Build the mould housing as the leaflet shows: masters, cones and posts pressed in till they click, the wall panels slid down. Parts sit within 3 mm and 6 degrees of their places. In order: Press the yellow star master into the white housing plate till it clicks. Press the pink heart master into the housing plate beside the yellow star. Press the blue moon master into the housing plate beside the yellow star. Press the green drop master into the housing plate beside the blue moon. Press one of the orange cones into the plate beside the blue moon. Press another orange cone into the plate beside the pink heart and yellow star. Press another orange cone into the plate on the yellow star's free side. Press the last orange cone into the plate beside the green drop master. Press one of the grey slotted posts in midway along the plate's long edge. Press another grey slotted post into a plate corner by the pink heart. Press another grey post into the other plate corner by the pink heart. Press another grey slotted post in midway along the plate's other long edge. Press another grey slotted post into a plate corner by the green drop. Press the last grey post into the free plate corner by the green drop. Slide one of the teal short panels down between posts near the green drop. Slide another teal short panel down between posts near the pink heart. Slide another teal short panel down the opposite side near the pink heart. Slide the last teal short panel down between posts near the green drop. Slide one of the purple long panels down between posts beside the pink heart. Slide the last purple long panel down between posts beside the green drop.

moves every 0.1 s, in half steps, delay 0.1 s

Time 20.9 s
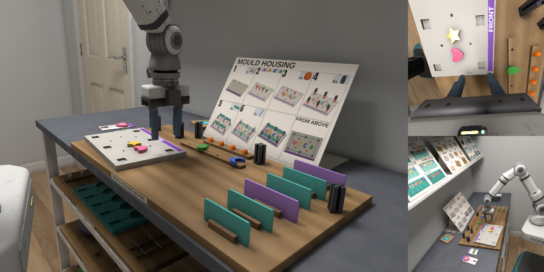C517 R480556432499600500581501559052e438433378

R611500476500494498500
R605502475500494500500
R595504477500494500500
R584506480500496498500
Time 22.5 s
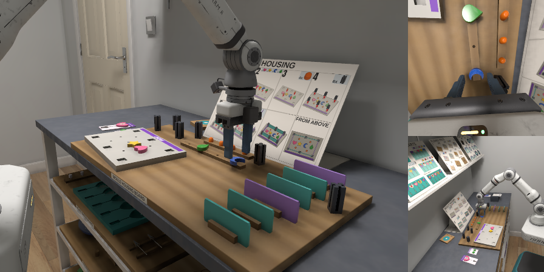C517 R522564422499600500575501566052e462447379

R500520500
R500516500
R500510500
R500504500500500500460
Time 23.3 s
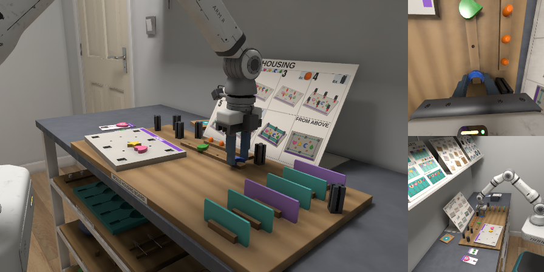C517 R522568422499600500576501565036e464449380

R498482500500494500500
R494464501500486500500
R481448509500468500500
R465442517500452500500
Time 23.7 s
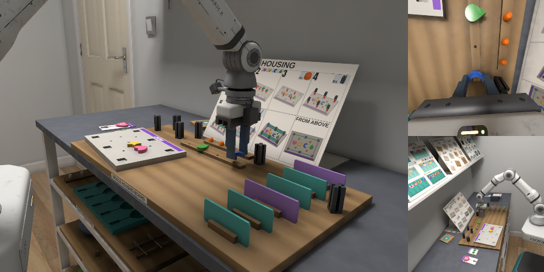C517 R521563422499600500571501571036e462447379

R448454523500440500500
R439472527500436500500
R437486529500434500500
R439494527500434500500
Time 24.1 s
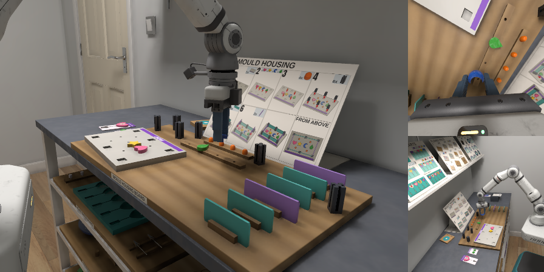C517 R510554428500600500533500594036e453440378

R441498526500436500500
R444500526500436500500
R444500526498434500500
R444500526500434500500
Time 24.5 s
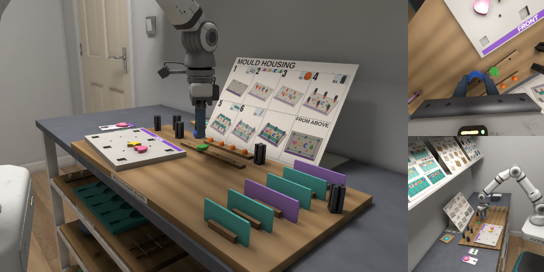C517 R497554433500600500485500599036e446437380

R446500525500436502500
R448498523500436502500
R446500523500434500500
R446500525500434500500
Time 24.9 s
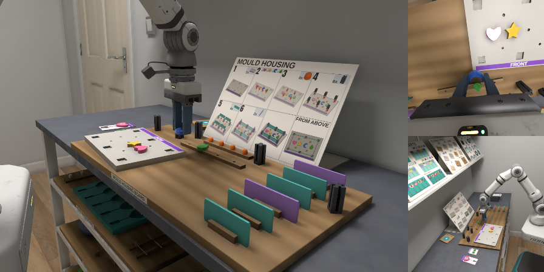C517 R486554439500600500440500580036e441436381

R446500525500434500500
R446500525500436500500
R444498526500436500500
R444500526499434502500
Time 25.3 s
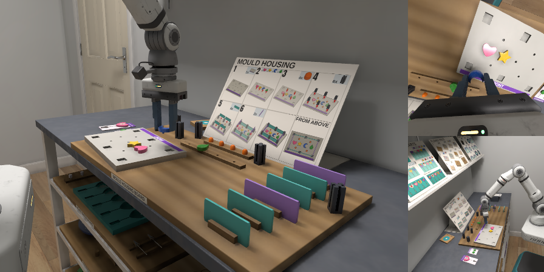C517 R474554444500600500409500542036e435435383

R442500526499434502500
R441500526500436500500
R437502527500436500500
R435506530500436502500
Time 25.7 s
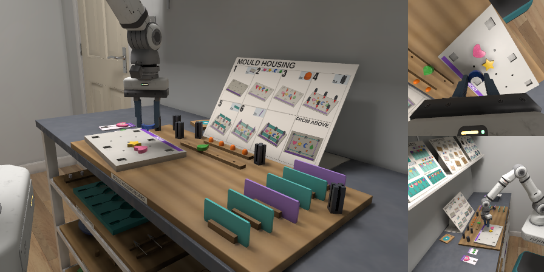C517 R461554450500600500400500494036e430434385

R437514529500440502500
R442522526500446500500
R459530518500458500500
R476532512500470500500
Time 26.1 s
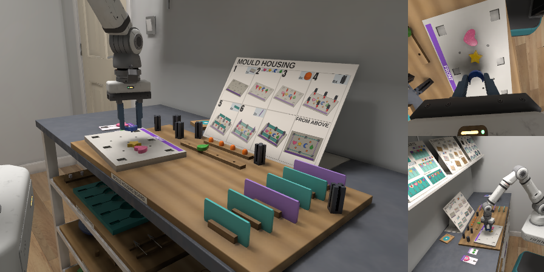C517 R448558456500600499412499453036e425435390

R489528505500484502500
R496518501500494502500
R500508500
hold
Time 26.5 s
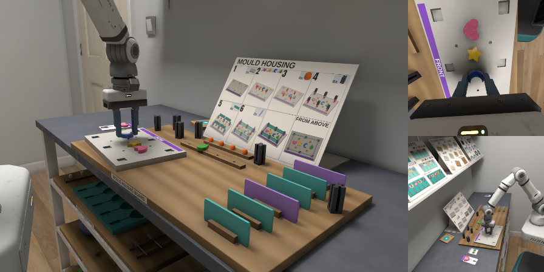C517 R446563457499600499417499444036e425438394

hold
R500506498500498498500
R500512498500496498500
R498512500
R498510500
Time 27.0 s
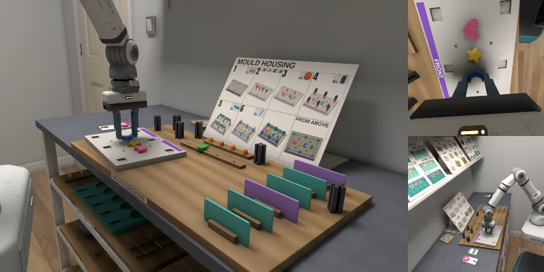C517 R446564456500600499418499443036e425438395

R500512500
R500514500
R500518500
R500524500
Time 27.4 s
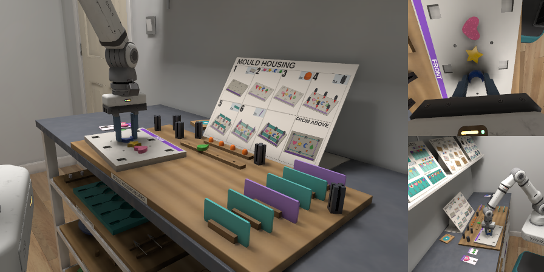C517 R446566457500600499418500443036e425439396

R500524500
hold
R500514500
R500506500
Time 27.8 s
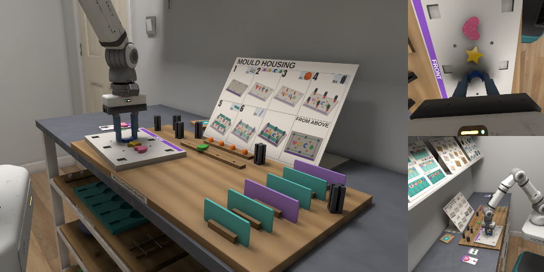C517 R446566456500600500418500443036e425439396

R500502500
hold
hold
R500502500500500500510
R500502500500500500509
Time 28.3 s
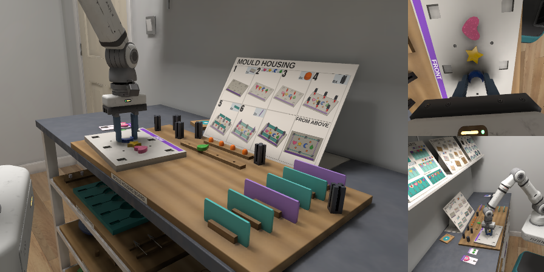C517 R446566456500600500418500443036e425439395

hold
hold
R500490500
R502474500
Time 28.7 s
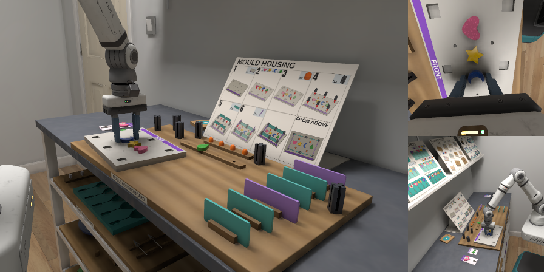C517 R446566457500600500418500442045e425439395

R518460496500500500509
R547452491500498500500
R579460487498496500500
R605478483498494500500
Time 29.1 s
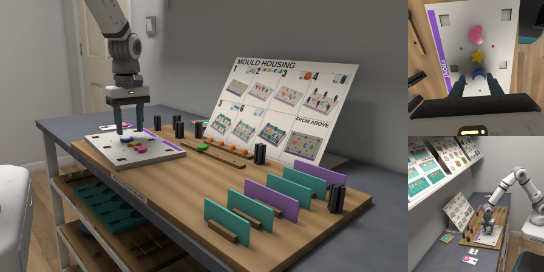C517 R450559456500600500419500442054e426436391

R617492480500494500500
R621498480500494500500
R617500480500494500500
R607502483500494498500
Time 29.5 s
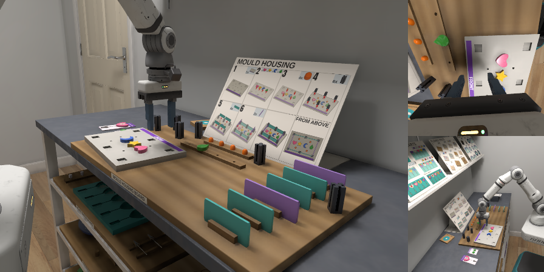C517 R474556452499600500421499438054e436438389

R595506484500496498500
R581510487
R561520490500498498500
R542528494
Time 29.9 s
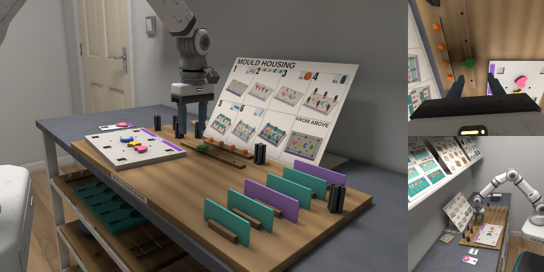C517 R495557448499600499423499436054e447443389

R522528497
R510522498
R502514500
R498506500500498500500
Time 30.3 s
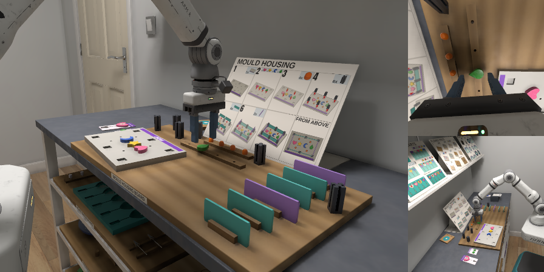C517 R501563447499600499424499435054e452447391

hold
R500500500500500500500
hold
R500504500500500500496
R498514499
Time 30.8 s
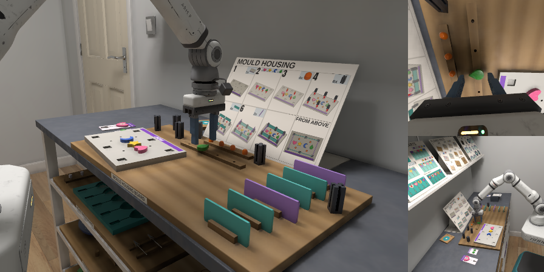C517 R501564447499600499424499435054e452448392

R498520499
R500518500
R500512500
R500506500
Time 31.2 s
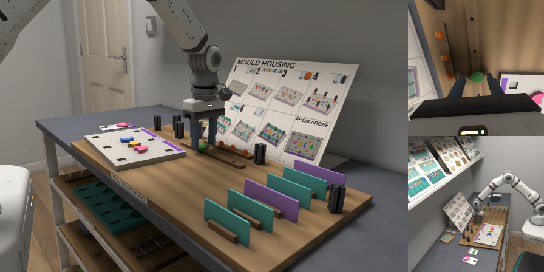C517 R501567447499600499424499435050e453449393

R500502500500500500460
R500500500500500500460
R500500500500500500460
hold
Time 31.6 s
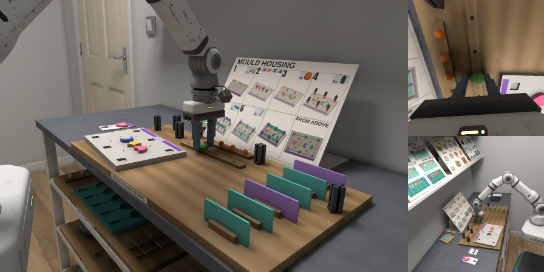C517 R501568447499600499424499435039e453450393

R500490500500504500500
R498474500500510500500
R490456502502528500500
R477446506502548500500
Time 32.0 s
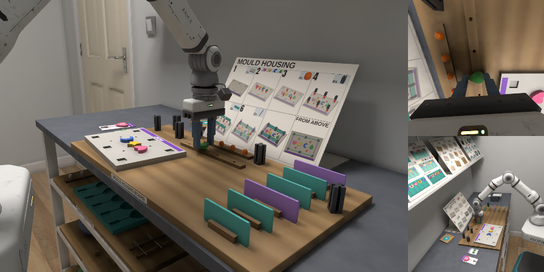C517 R501566447499600499422499437038e452448392

R463450511500562500500
R454464515500566500500
R450480516500568500500
R450488514500568502500
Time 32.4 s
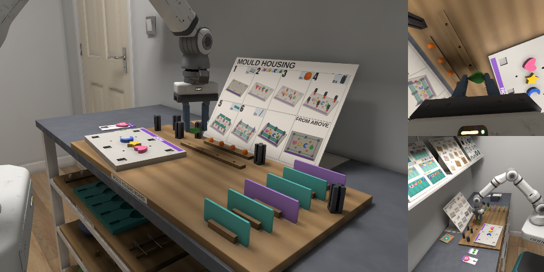C517 R494556450500600500403500475038e446443389

R452494514500568502500
R452498514500568500500
R454498515502568500500
R454498515502568500500
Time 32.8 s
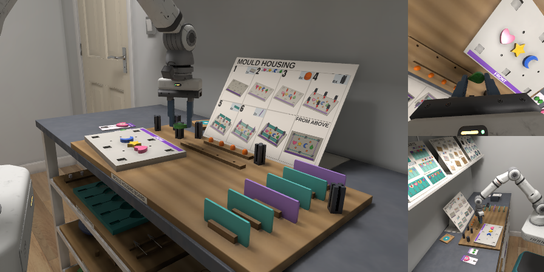C517 R483554453500600500403500525038e440440390

R456500515500568502500
R456500515500566502500
R456500513500566500500
R456500513500568500500
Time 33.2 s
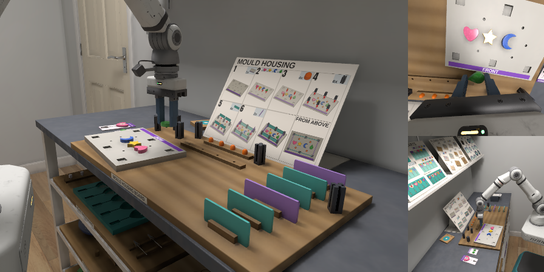C517 R474554456500600500427500569038e436439391

R456500515502568500500
R458500512502568500500
R456498513500568502500
R454500513500568502500
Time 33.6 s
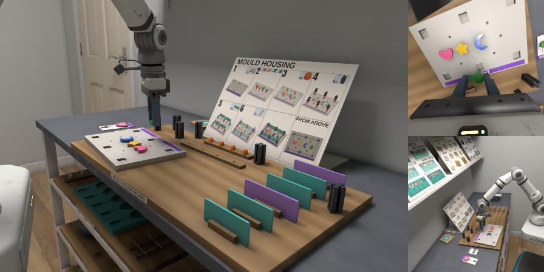C517 R464554459501600500470500595038e431438391

R454500515500568502500
R452500515500568500500
R450502516500568500500
R448504514500566502500
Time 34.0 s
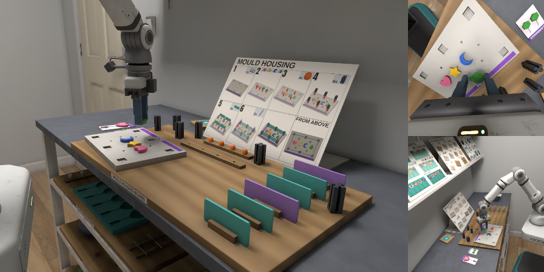C517 R454554462500600500520500598038e427438393

R446508515500566502500
R446516517500568500500
R452526515500560500500
R466532512502550501500
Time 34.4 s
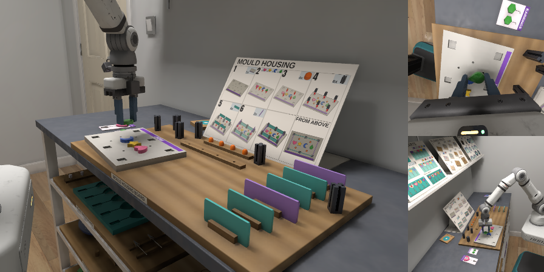C517 R443556465500600499565501576038e422438395

R481530507502534501500
R492526502500516500500
R498516500
R500506500500502500500
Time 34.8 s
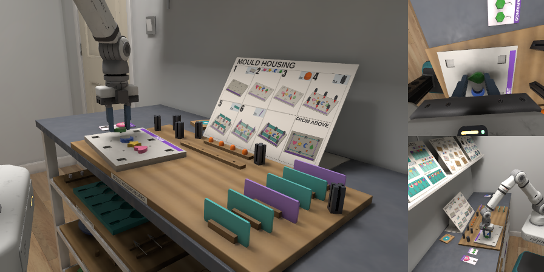C517 R438563467499600499582501557038e421441399

hold
hold
hold
R500504498
R500508498
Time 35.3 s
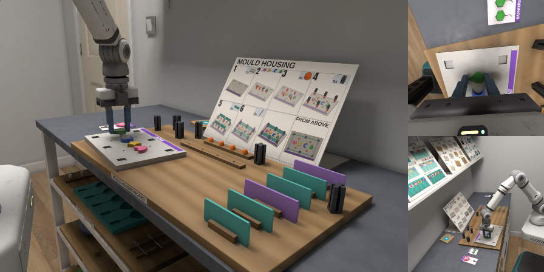C517 R438563467499600499583501556038e421441400

R500510500
R500510500
R500512500
R500518500
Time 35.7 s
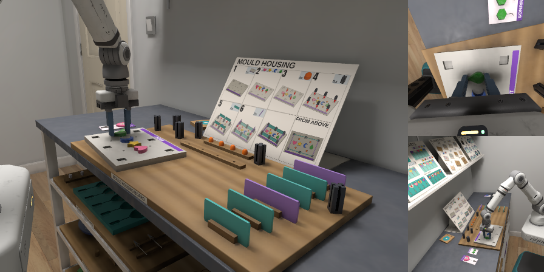C517 R438565467499600499583501556038e421442400

R500518500
R500522500
R500524500
hold
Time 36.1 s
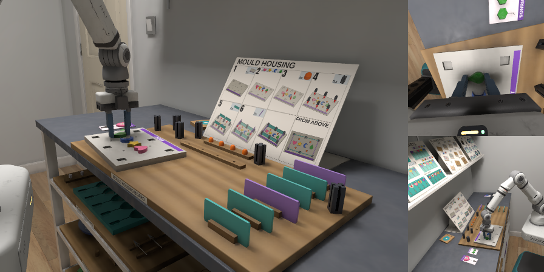C517 R438566467499600500583501556038e422442401

R500514500
R500504500
R500502500
hold
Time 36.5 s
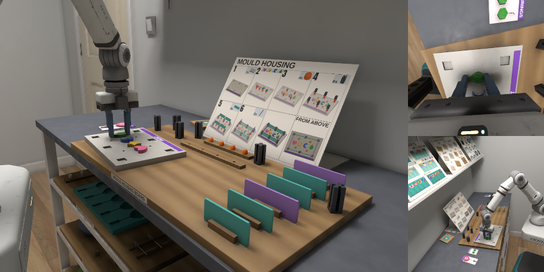C517 R438566467499600500583501556038e421442401

hold
R500502500500500500510
R500502500500500500509
hold
hold
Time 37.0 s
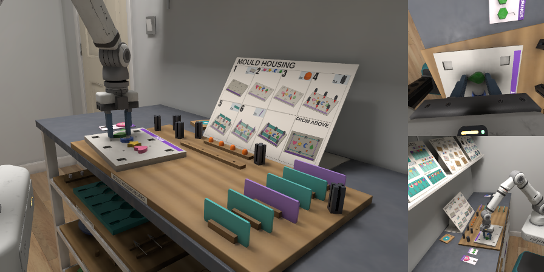C517 R438566467499600500583501556047e421442401

R500490500
R502474500
R518458500500498500500
R547452497
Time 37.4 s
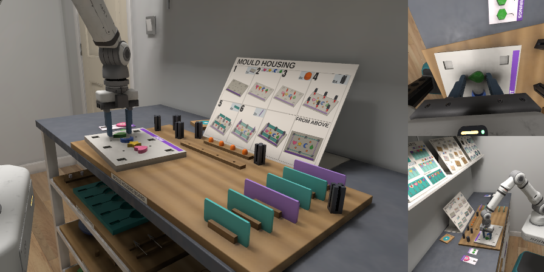C517 R438564467499600500583501556047e421441400

R578462498500496500482
R604478496500496500500
R618492495500496500500
R622498496500494498500
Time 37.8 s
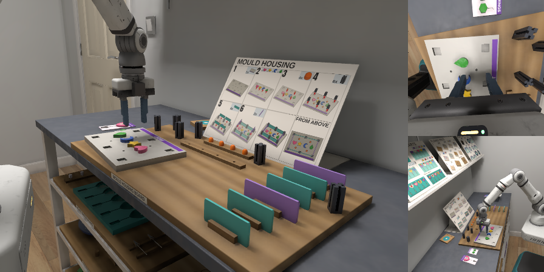C517 R453556466499600500581501558041e427440396

R622500496500494498500
R620500496498494499500
R616500497500494500500
R606500497500494500500
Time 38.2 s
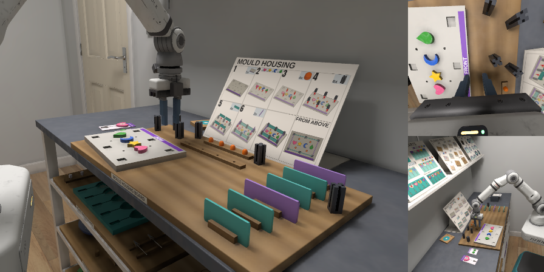C517 R479556465499600499579501562029e440446398

R594504496500496498500
R580510498
R561516498500498498500
R543524498
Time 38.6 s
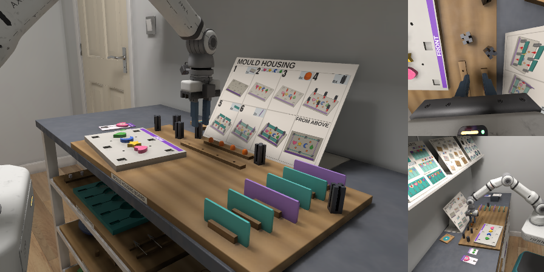C517 R500557465499600499577501564029e451453399

R524526498
R510522500
R502512500
hold
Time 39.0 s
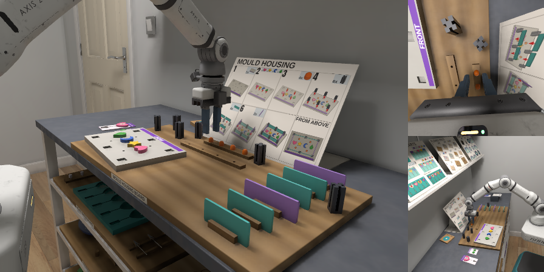C517 R506562464499600499576501565029e455458401

R498500500
hold
hold
R500512500500500500496
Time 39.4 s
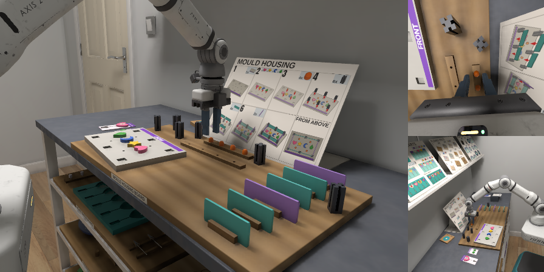C517 R506563464500600499576501565029e455458401

R502524501
R502526501
R500518502502500500500
R498510500
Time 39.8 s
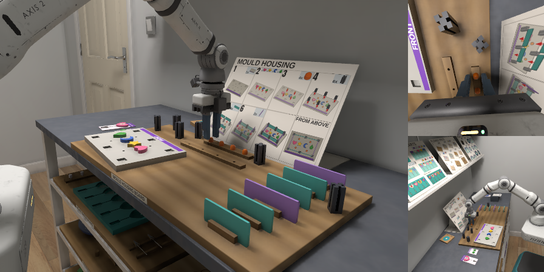C517 R507567465499600499576501565025e456460402

R500504498500500500475
R500502500
R500500500
hold
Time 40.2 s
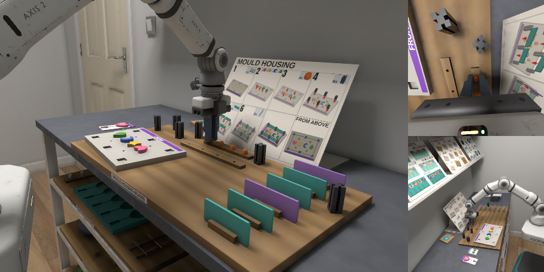C517 R506568465500600499576501565013e456460402

R500496500500498500500
R498482500500496500500
R494464499500490500500
R473446500500474500500
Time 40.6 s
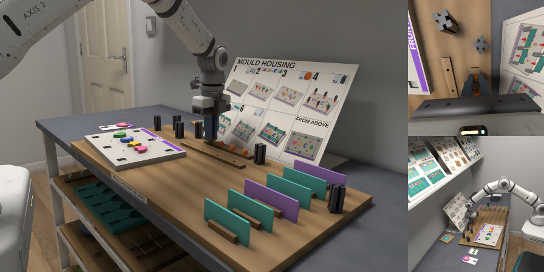C517 R506567465500600499575501566012e456460402

R451438501500456500500
R425452504500444500500
R410472503500436500500
R406490504499434502500
